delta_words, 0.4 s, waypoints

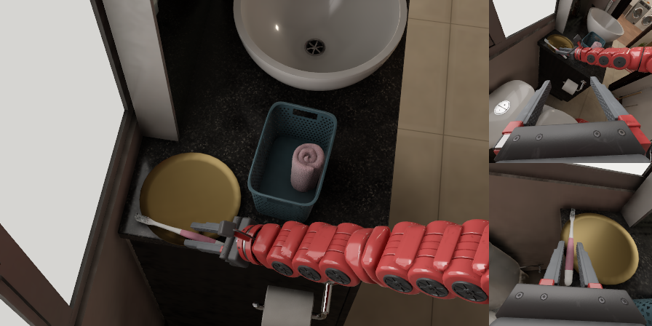R -113 1316 496, -75 57 32, 34 -9 94, 24. L -31 1083 163, -1 57 82, 86 -41 30, 80. Camera 1344, -1 90 44, 100 2 0

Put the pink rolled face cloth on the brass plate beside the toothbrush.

R right 3 up 8 near 2 tipaway 0 open 1 L right 0 tipaway 0
